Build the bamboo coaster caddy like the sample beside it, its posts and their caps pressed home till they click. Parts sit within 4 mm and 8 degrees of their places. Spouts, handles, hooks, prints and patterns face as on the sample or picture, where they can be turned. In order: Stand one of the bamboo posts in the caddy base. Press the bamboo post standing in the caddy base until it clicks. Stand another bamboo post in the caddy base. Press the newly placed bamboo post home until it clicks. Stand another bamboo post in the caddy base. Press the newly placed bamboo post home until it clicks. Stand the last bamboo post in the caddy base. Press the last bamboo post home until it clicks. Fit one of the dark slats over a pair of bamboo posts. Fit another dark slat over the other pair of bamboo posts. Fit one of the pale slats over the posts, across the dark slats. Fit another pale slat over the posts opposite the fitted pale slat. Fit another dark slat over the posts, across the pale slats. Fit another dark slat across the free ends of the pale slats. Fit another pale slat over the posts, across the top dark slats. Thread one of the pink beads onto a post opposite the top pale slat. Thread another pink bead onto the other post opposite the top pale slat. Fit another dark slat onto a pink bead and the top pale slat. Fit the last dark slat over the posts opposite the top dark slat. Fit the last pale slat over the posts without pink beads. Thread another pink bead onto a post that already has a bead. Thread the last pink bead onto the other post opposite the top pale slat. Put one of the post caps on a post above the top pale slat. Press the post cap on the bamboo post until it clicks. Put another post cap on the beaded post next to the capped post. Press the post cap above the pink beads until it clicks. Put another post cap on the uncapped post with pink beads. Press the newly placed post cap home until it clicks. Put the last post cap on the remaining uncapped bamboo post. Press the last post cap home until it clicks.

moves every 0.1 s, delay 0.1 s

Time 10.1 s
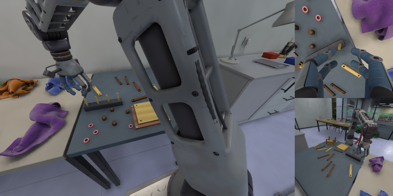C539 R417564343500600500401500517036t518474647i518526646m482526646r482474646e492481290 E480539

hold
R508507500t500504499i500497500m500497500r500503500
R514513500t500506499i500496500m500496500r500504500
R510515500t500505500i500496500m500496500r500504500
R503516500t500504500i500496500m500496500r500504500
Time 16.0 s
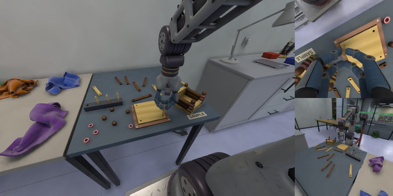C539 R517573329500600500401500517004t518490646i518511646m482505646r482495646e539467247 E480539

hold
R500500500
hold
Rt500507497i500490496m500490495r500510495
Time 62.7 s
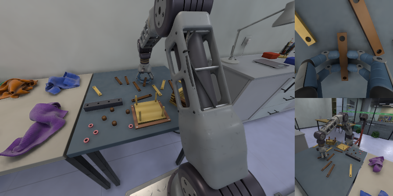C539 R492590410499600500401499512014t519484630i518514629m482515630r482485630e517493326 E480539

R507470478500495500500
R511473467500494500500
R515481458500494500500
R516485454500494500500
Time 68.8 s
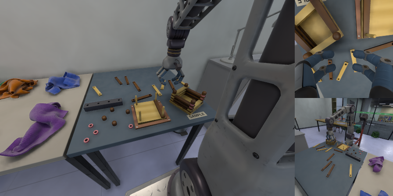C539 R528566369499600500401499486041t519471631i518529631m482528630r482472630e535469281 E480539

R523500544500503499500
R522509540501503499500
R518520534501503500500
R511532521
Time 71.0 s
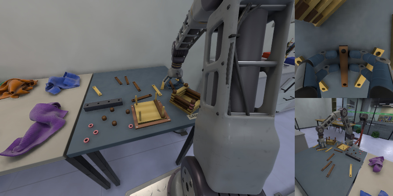C539 R541591393499600500400499493026t519478631i518520630m482520630r482480630e539481312 E480539

Rt500504500i500495500m500495500r500505500
Rt500504500i500495500m500495500r500505500
Rt500504500i500495500m500501500r500499500
Rt500501500i500500499m500501500r500499500
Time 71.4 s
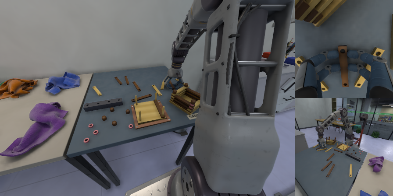C539 R541591393499600500400499493016t519482631i518515631m482517631r482483631e539481311 E480539

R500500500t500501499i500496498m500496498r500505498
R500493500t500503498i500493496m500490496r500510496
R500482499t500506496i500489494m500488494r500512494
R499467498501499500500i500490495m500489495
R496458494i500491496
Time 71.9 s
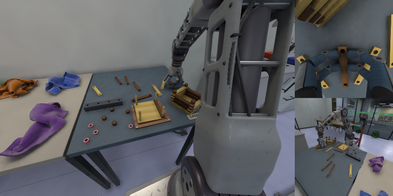C539 R541587393499600500400499493015t519483630i518513630m482515630r482485630e538480310 E480539

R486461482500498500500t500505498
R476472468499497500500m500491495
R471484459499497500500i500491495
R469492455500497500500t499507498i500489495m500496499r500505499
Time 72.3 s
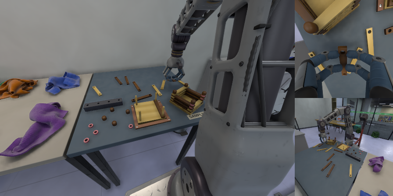C539 R535572385500600500401500490014t519483630i518513630m482508627r482492627e536474297 E480539

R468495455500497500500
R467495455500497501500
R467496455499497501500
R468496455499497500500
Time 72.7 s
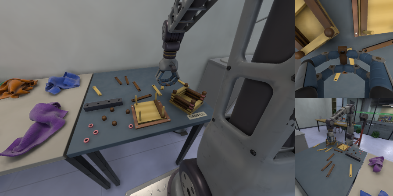C539 R521569365500600501401500485014t518483631i518513631m482507627r482494627e533468279 E480539

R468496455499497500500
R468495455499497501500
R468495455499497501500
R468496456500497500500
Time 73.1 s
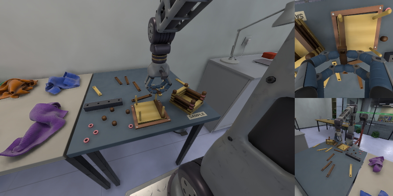C539 R507567345500600500402500481014t518483631i518513631m482507627r482494627e534466263 E480539

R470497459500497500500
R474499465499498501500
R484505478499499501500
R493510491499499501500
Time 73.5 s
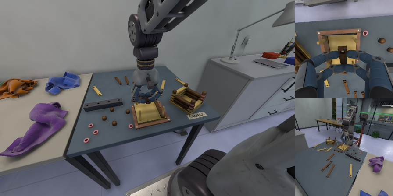C539 R494566326500600501403500477014t518483631i518513631m482507627r482494627e540466252 E480539

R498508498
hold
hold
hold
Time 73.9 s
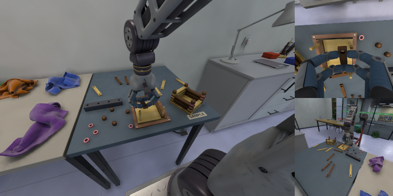C539 R493569325499600500403499476014t518483631i518513631m482507627r482494627e539466253 E480539

hold
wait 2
R500495502
R500489503501500500500
R500480505502500500500t501507496i499489495
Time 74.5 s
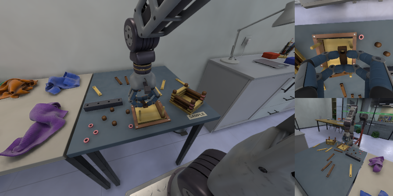C539 R493568326499600500403499476014t518483631i518513631m482507627r482494627e539466253 E480539

R498474509502500500500i499489495
R493478517502500500500i499489495
R488486526503500501500i498489494
R484495533503500501500i498489494
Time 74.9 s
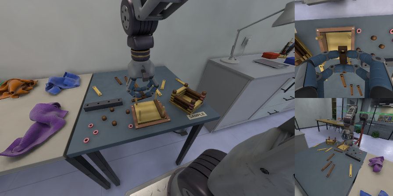C539 R491558331499600503403500476014t519484631i518513631m482507627r482494627e540467252 E480539

R481502536503500501500i498489494
R478507536503500501500i499489494
R477509534504500501500i499489494
R475513532504500501500i499489494
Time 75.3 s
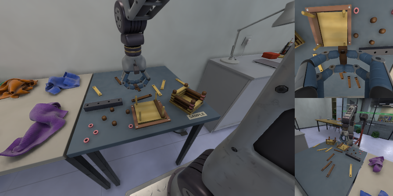C539 R481560349497600508403499476014t519484631i518513631m482507627r482494627e530467268 E480539

R474516530503500501500i499489494
R473519528503500501500i499489494
R473520526504499501500i499489494
R473521525504499501500i499489494
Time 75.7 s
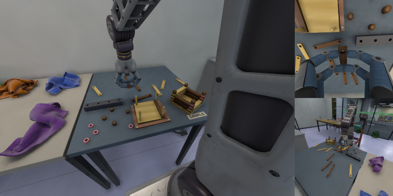C539 R471567360496599512403499476014t519484631i518513631m482507627r482494627e523469278 E480539

R473521525504500501500i499489494
R477521521503500501500i499489494
R483522515502500501500i499489494
R491522509502500501500i499489494
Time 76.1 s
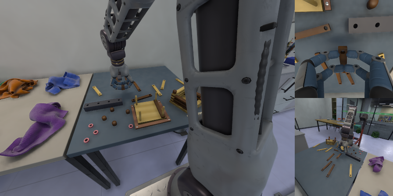C539 R460576370496599516403500475014t519484631i518513631m482507627r482494627e514474289 E480539

R496522504502500501500i499489494
R499518500502500501500i499489494
R500514500i499489494
R500511500501500500500i499489494
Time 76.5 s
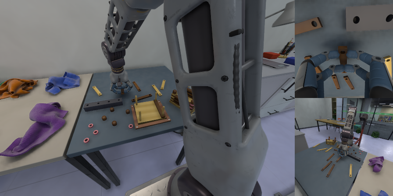C539 R458585371495598519403499475014t519484631i518513631m482507627r482494627e510476294 E480539

R500511500501500500500i499489494
R500510499
R501508499501500500500
R500505500
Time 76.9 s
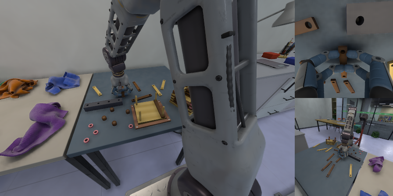C539 R458589371495598520403500475014t519484631i518513631m482507627r482494627e509477295 E480539

hold
R500500500
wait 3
Rt500503498i499494497m500498499r500501499
Rt500500499i500499500m500499500r500501500
Rt500499500i500501500m500501500r500499500
